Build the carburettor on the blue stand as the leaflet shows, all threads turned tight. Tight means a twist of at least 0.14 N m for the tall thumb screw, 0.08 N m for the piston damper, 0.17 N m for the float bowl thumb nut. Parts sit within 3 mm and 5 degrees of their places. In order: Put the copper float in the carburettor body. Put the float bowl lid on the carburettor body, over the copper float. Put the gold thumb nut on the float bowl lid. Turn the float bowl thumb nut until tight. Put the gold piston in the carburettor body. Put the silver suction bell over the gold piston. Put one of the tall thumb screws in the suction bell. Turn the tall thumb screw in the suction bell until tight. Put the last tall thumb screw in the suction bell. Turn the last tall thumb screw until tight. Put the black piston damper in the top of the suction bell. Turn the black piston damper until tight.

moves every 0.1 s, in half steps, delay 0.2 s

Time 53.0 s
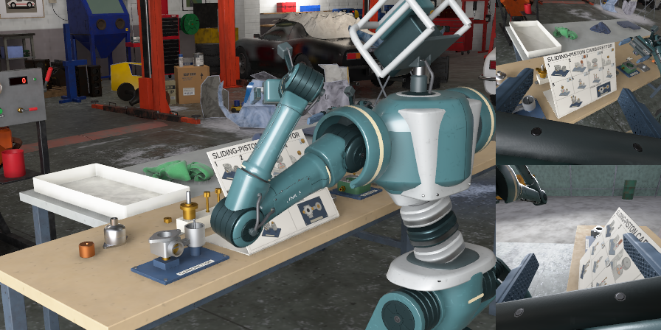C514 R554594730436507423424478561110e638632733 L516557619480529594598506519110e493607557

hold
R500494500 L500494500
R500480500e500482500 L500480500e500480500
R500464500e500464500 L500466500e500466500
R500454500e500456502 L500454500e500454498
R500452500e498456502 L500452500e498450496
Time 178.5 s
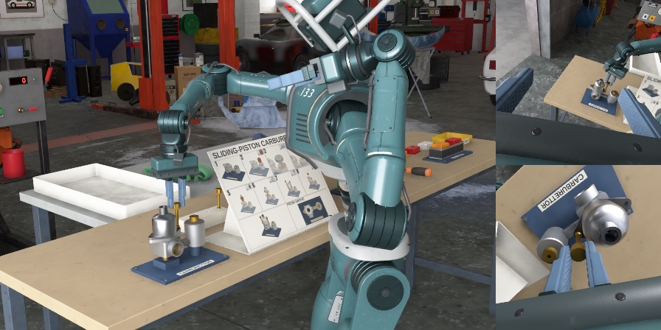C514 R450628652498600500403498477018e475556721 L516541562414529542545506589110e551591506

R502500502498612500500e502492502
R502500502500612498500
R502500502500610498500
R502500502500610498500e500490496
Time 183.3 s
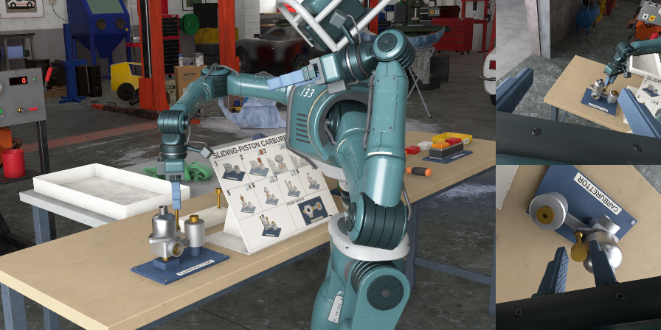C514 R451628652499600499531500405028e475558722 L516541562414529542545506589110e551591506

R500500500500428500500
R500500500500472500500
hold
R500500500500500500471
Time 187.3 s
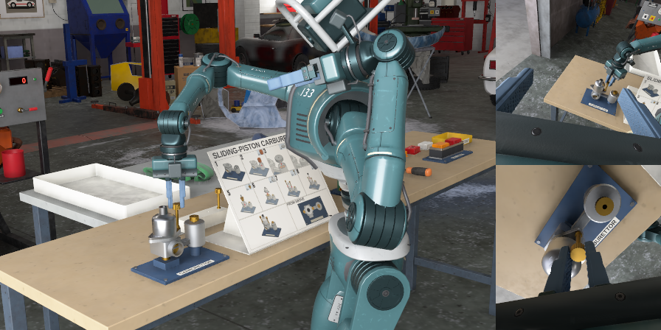C514 R450629652498600500599502512018e476549719 L516541562414529542545506589110e551591506

hold
hold
R498500500500498500500
R500500500500462500500
R500500500500418500500
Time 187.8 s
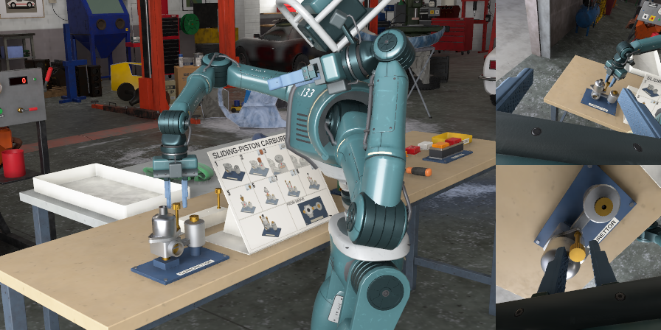C514 R451629652498600500599502513028e476549719 L516541562414529542545506589110e551591506

R500500500500396500500
R500500500500392500500
R500500500500390500500e500504502
R500500500500390502500
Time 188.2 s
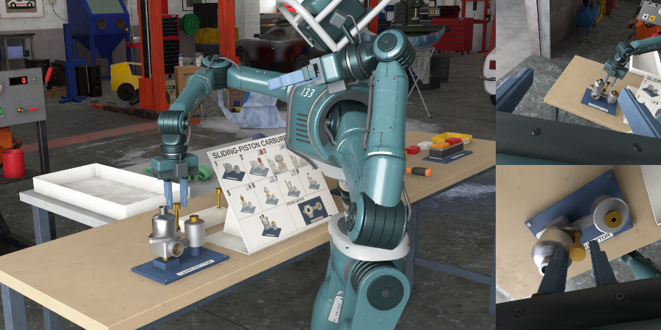C514 R451629652499600499574501567028e476552720 L516541562414529542545506589110e551591506

R500500500500390502500
R500500500502390500500
R498500500500390500500
R500500500500388500500e500504502
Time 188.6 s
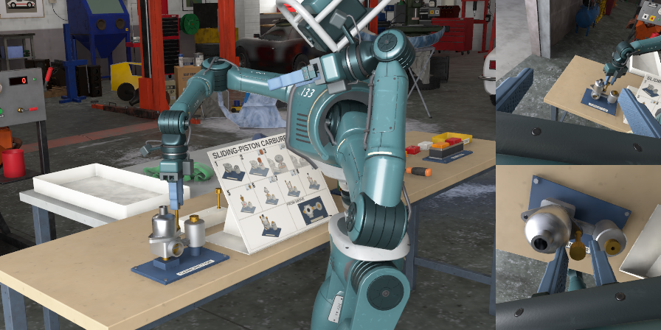C514 R451629652499600499500501600028e475553720 L516541562414529542545506589110e551591506

R500500500500390502500
R500500498500390502500
R500500500500390500500
R500500500500388500500
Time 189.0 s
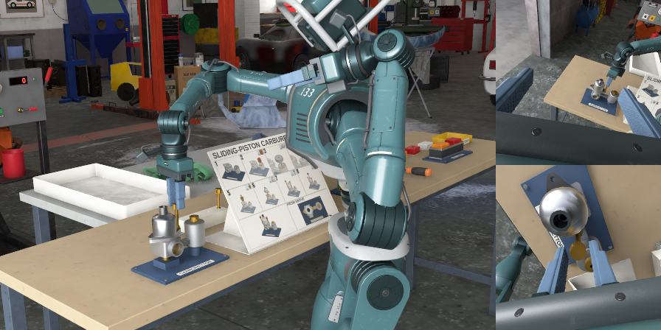C514 R451629652498600499426499567028e475555721 L516541562414529542545506589110e551591506

R500500500500388500500e500502500
R500500500502390500500
R500500500500390502500
R500500500500390500500
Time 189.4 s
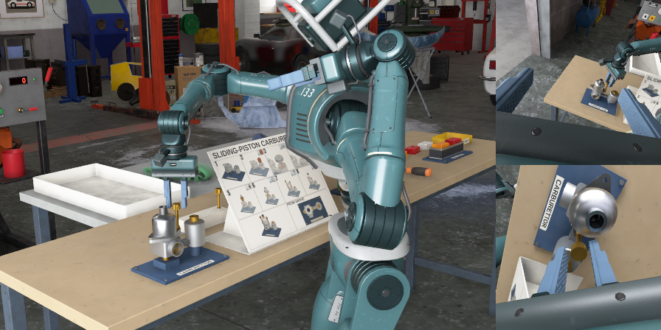C514 R451629652499600499401499489028e475556721 L516541562414529542545506589110e551591506

R500500500500390500500e500500500
R500500500500390500500
R500500500500390502500
R500500500500390502500
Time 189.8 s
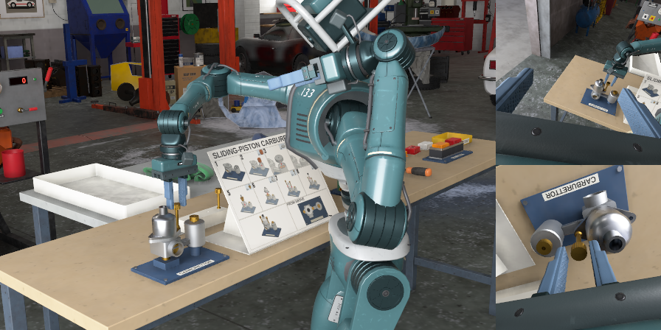C514 R451629652499600499441499419028e475557721 L516541562414529542545506589110e551591506

R500500500502390500500
R500500500502390500500e500498500
R500500500500388500500
R500500500500392500500
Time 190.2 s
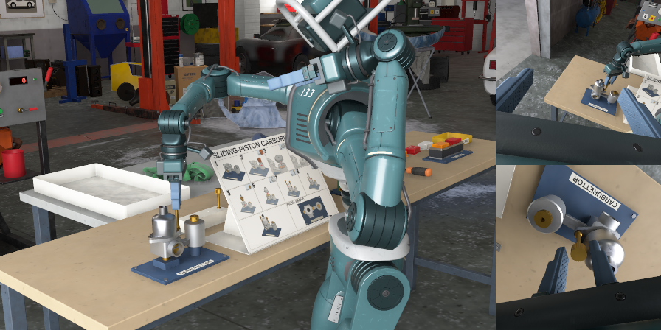C514 R451629652499600499520500402028e475558722 L516541562414529542545506589110e551591506

R500500500500428500500
R500500500500472500500
hold
R500500500500500500471
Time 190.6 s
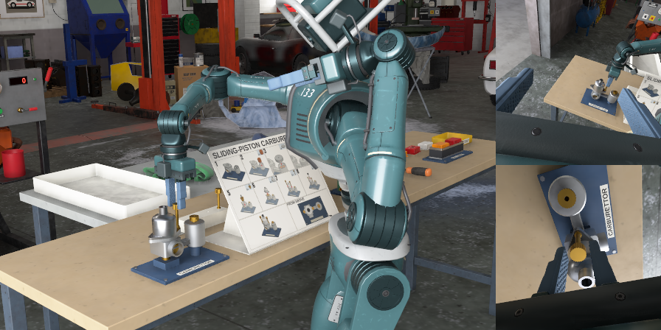C514 R451629652499600499575500433028e475559722 L516541562414529542545506589110e551591506

hold
hold
hold
R500500500500504500500
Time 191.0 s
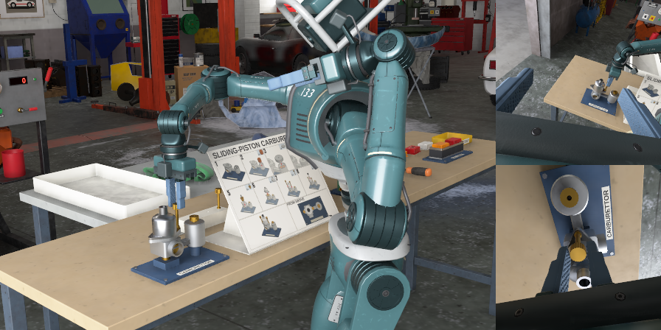C514 R451629652499600499575500434019e475559722 L516541562414529542545506589110e551591506

R500500500500538500500
R500500500500582500500
R500500500500604500500e500492498
R500500500500608500500
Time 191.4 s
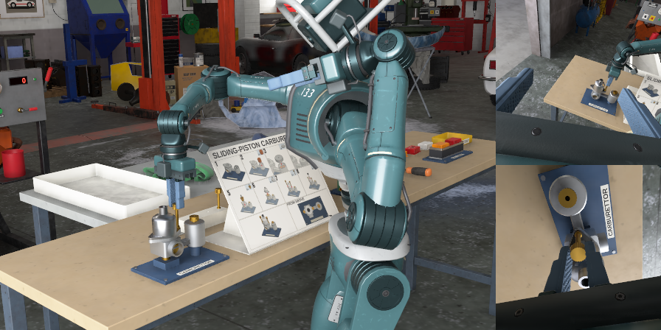C514 R451629652499600499560500420018e475559722 L516541562414529542545506589110e551591506

R500500500500610500500
R500500500500610500500
R500500500500612498500e500492498
R500500502498610498500
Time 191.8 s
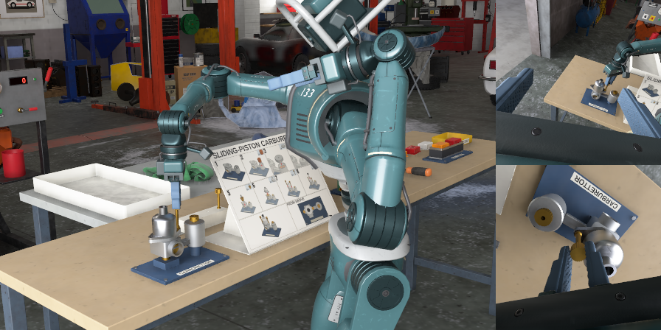C514 R451629652498600500482499402018e475558721 L516541562414529542545506589110e551591506

R500500502498612500500
R500500502500610500500
R500500502500610500500
R502500502500610500500e500488496
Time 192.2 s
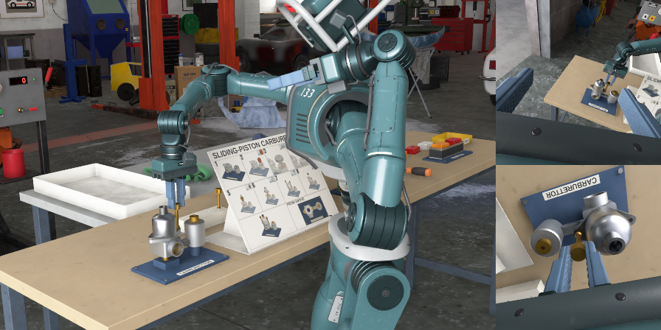C514 R450629652499600499415499448018e475557721 L516541562414529542545506589110e551591506

R502500502500612500500
R502500502500610500500
R502500502500610500500
R502500502498610500500
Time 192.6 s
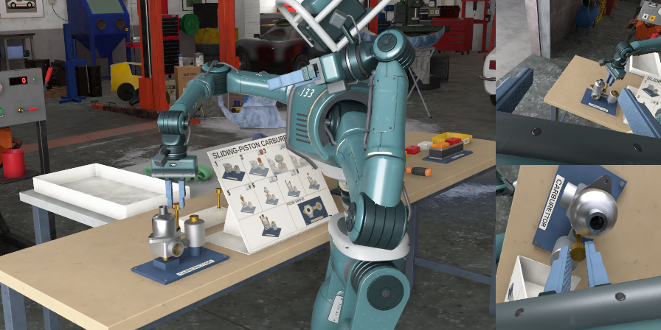C514 R450629652498600500404499528018e475555721 L516541562414529542545506589110e551591506

R502500502498612500500e502492502
R502500502500610498500
R502500502500610498500
R502500502500612498500
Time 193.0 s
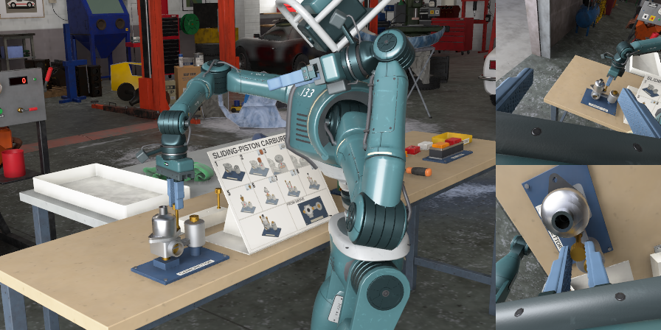C514 R450629652498600499456500590018e475554720 L516541562414529542545506589110e551591506

R502500500498610498500e500490496
R502500500498610498500
R502500500498610500500
R502500500500610500500
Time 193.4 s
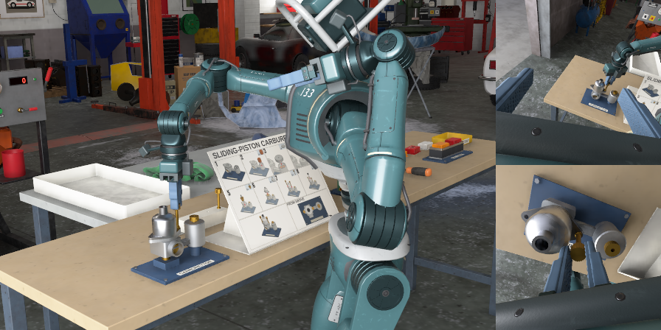C514 R450629652498600500537501593018e475552720 L516541562414529542545506589110e551591506

R502500500498610500500
R502500500498606500500e502488498
R502500500500572500500
R502500500500530500500
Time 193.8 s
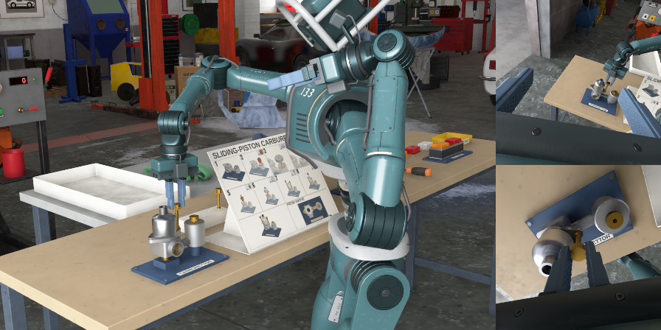C514 R450629652498600500594502535018e476550719 L516541562414529542545506589110e551591506

hold
hold
R502500500500498500510
hold
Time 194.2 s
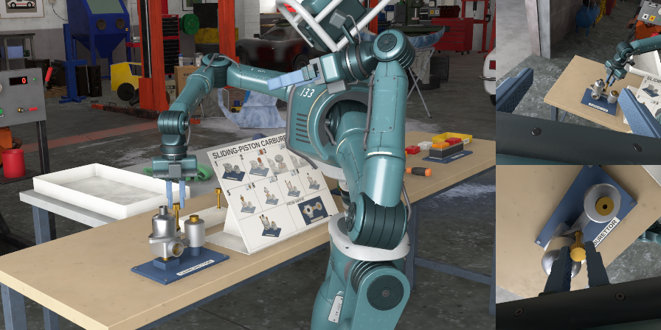C514 R450629652498600500599502512018e476550719 L516541562414529542545506589110e551591506

hold
hold
R498500500500496500500
R500500500500462500500
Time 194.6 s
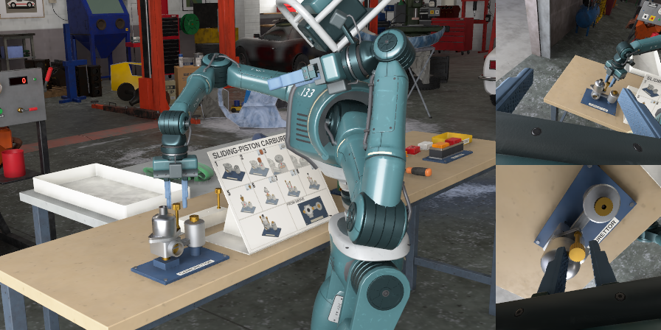C514 R451629652498600500599502513028e476550719 L516541562414529542545506589110e551591506

R500500500500418500500
R500500500500396500500
R500500500500390500500
R500500500500390500500e500504502
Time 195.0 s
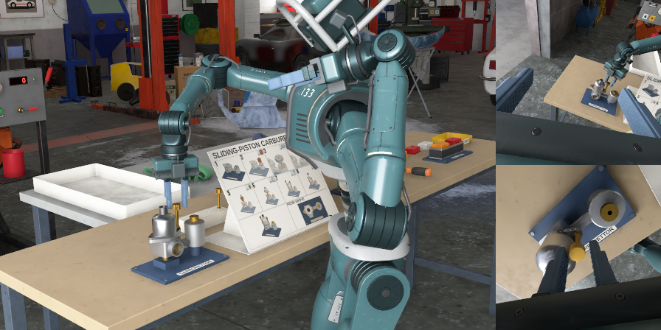C514 R451629652498600499586502551028e476551720 L516541562414529542545506589110e551591506

R500500500500390500500
R498500500500390502500
R498500502500390502500
R500500500500390500500
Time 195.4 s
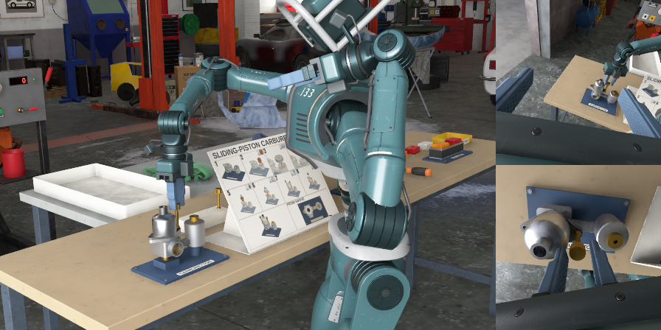C514 R451629652499600499520501598028e475553720 L516541562414529542545506589110e551591506

R502500500502388500500e500500500
R500500500502390502500
R500500498500390502500
R500500500500390500500
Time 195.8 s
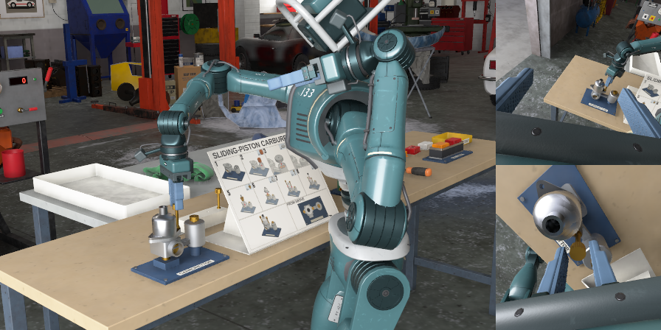C514 R451629652499600500441499581028e475554720 L516541562414529542545506589110e551591506

R500500500500390500500
R500500500500390500500
R500500500500390500500e500500500
R500500500500388500500
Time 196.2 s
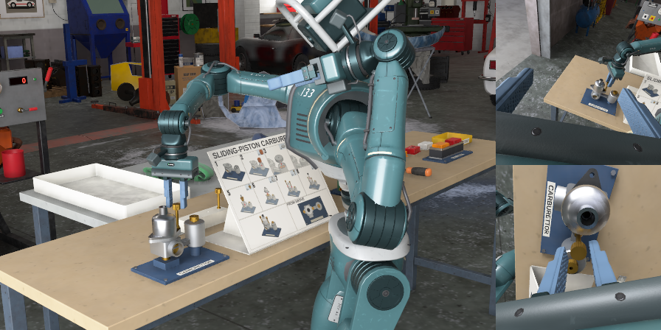C514 R451629652498600499401498511028e475556721 L516541562414529542545506589110e551591506

R500500500500388500500
R500500500502390500500
R500500500502390502500
R500502500500390502500e500500500
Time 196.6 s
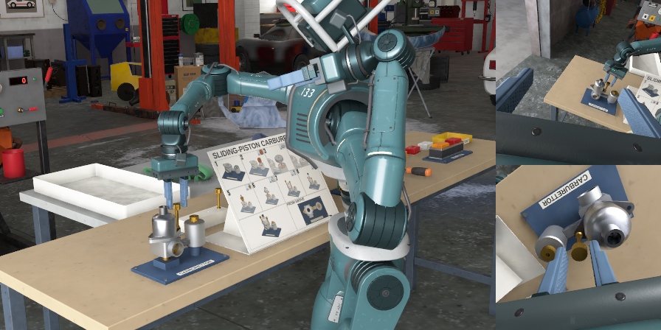C514 R451629652499600499426499433028e475557721 L516541562414529542545506589110e551591506

R500500500500390500500
R500500500500390500500
R500500500500388500500
R500500500500388500500
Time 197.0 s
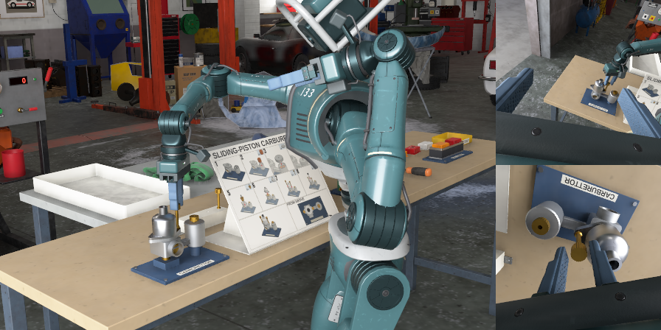C514 R451629652498600499499499400028e475558722 L516541562414529542545506589110e551591506

R500500500502392500500
R500500500502428500500
R500500500500472500500
hold
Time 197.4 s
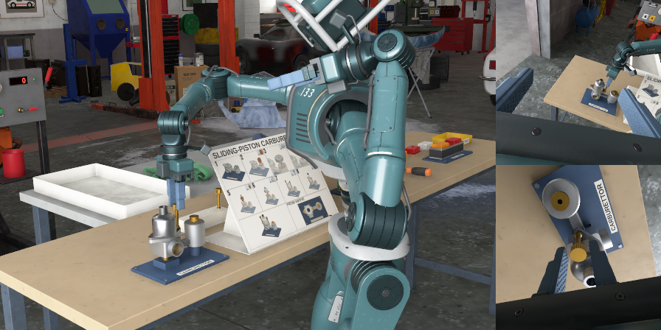C514 R451629652499600500571501430028e475559722 L516541562414529542545506589110e551591506

R500500500500500500472
hold
hold
hold
